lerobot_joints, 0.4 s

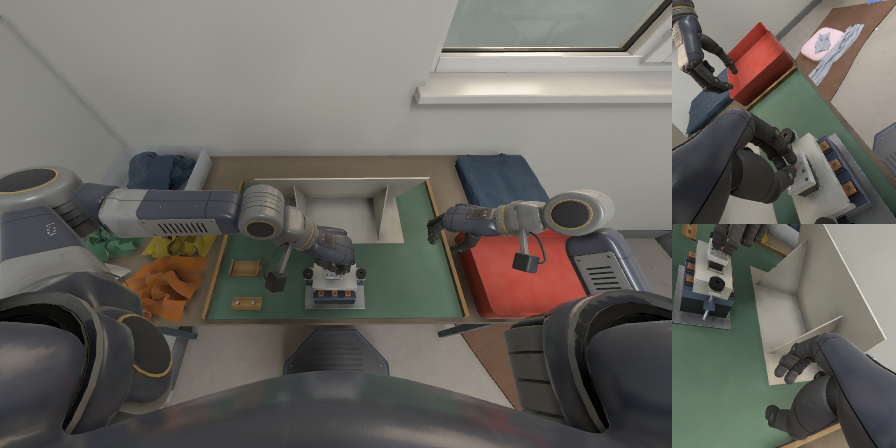R joints 97 58 -84 119 87 -80 -38, 348 -264 987, 0 0 -100, 57 82 0, 33, tips 15 23 124, 24 71 125, 7 71 125, -10 40 66, -21 39 60. L joints 40 82 -103 123 81 -46 -9, 291 2 971, 1 -1 -100, 2 100 -1, 0, tips 16 -42 122, 23 -55 125, 6 -55 124, -10 -41 65, -21 -39 59. Torso joints 626. Base. Head 0 58. Camera 101 -1 1472, 53 0 -85, 0 -100 0
{"right_j1.pos": 97.2, "right_j2.pos": 58.4, "right_j3.pos": -84.4, "right_j4.pos": 119.3, "right_j5.pos": 86.7, "right_j6.pos": -79.7, "right_j7.pos": -37.6, "right_grip.pos": 34, "right_thumb_x.pos": 15.0, "right_thumb_y.pos": 22.8, "right_thumb_z.pos": 124.2, "right_index_x.pos": 23.9, "right_index_y.pos": 70.8, "right_index_z.pos": 124.9, "right_middle_x.pos": 6.6, "right_middle_y.pos": 70.8, "right_middle_z.pos": 124.9, "right_ring_x.pos": -9.6, "right_ring_y.pos": 40.2, "right_ring_z.pos": 65.5, "right_little_x.pos": -21.2, "right_little_y.pos": 38.9, "right_little_z.pos": 59.6, "left_j1.pos": 39.9, "left_j2.pos": 82.0, "left_j3.pos": -103.4, "left_j4.pos": 122.9, "left_j5.pos": 80.6, "left_j6.pos": -46.1, "left_j7.pos": -8.6, "left_grip.pos": 0, "left_thumb_x.pos": 15.6, "left_thumb_y.pos": -41.7, "left_thumb_z.pos": 122.3, "left_index_x.pos": 23.0, "left_index_y.pos": -55.2, "left_index_z.pos": 124.6, "left_middle_x.pos": 6.1, "left_middle_y.pos": -55.2, "left_middle_z.pos": 124.0, "left_ring_x.pos": -9.8, "left_ring_y.pos": -40.5, "left_ring_z.pos": 64.9, "left_little_x.pos": -21.4, "left_little_y.pos": -39.1, "left_little_z.pos": 59.0, "t1.pos": 625.7, "forward.pos": 0.0, "left.pos": 0.0, "turn_left.pos": 0.0, "pan.pos": -0.1, "tilt.pos": 58.1}

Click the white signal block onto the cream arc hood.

{"right_j1.pos": 97.1, "right_j2.pos": 58.4, "right_j3.pos": -84.3, "right_j4.pos": 119.2, "right_j5.pos": 86.7, "right_j6.pos": -79.7, "right_j7.pos": -37.6, "right_grip.pos": 35, "right_thumb_x.pos": 15.0, "right_thumb_y.pos": 22.6, "right_thumb_z.pos": 124.2, "right_index_x.pos": 23.9, "right_index_y.pos": 70.8, "right_index_z.pos": 124.9, "right_middle_x.pos": 6.6, "right_middle_y.pos": 70.8, "right_middle_z.pos": 124.8, "right_ring_x.pos": -9.7, "right_ring_y.pos": 40.3, "right_ring_z.pos": 65.3, "right_little_x.pos": -21.1, "right_little_y.pos": 38.9, "right_little_z.pos": 59.7, "left_j1.pos": 40.0, "left_j2.pos": 80.8, "left_j3.pos": -105.1, "left_j4.pos": 122.5, "left_j5.pos": 78.3, "left_j6.pos": -45.3, "left_j7.pos": -8.6, "left_grip.pos": 9, "left_thumb_x.pos": 14.7, "left_thumb_y.pos": -34.9, "left_thumb_z.pos": 124.5, "left_index_x.pos": 23.9, "left_index_y.pos": -58.5, "left_index_z.pos": 125.0, "left_middle_x.pos": 6.1, "left_middle_y.pos": -58.1, "left_middle_z.pos": 125.1, "left_ring_x.pos": -9.8, "left_ring_y.pos": -40.2, "left_ring_z.pos": 65.9, "left_little_x.pos": -20.9, "left_little_y.pos": -39.2, "left_little_z.pos": 58.7, "t1.pos": 625.6, "forward.pos": -0.1, "left.pos": 0.0, "turn_left.pos": 0.0, "pan.pos": -0.1, "tilt.pos": 58.1}
